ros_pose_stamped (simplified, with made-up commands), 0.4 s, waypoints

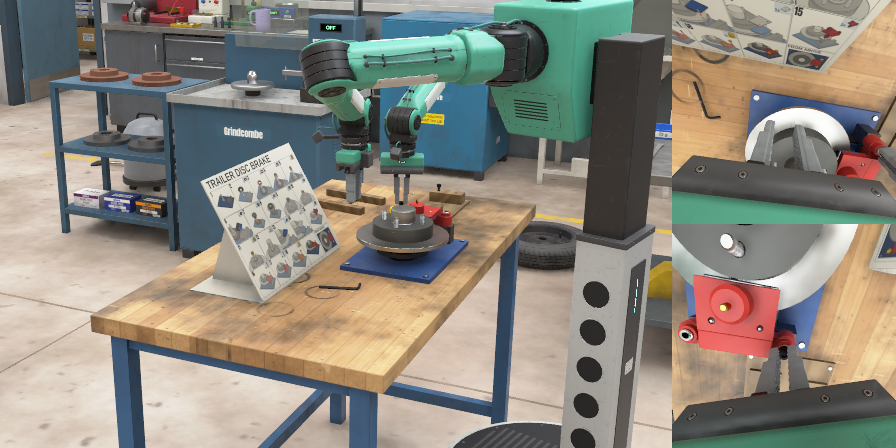R 430 94 110, 0 0 -100, 83 56 0, 10. L 430 302 166, 0 0 -100, 24 -97 0, 24. Base. Camera -921 2082 806, 59 -75 -30, -78 -62 0
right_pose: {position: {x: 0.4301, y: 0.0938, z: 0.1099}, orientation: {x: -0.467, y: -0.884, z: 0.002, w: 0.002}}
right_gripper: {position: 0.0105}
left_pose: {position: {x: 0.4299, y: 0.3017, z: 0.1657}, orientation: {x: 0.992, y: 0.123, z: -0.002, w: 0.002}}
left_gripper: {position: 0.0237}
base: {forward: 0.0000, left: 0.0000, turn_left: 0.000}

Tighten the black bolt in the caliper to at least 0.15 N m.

right_pose: {position: {x: 0.4313, y: 0.0935, z: 0.1100}, orientation: {x: -0.811, y: -0.586, z: 0.005, w: 0.003}}
right_gripper: {position: 0.0004}
left_pose: {position: {x: 0.4298, y: 0.3017, z: 0.1657}, orientation: {x: 0.992, y: 0.123, z: -0.001, w: 0.002}}
base: {forward: 0.0001, left: 0.0000, turn_left: 0.000}
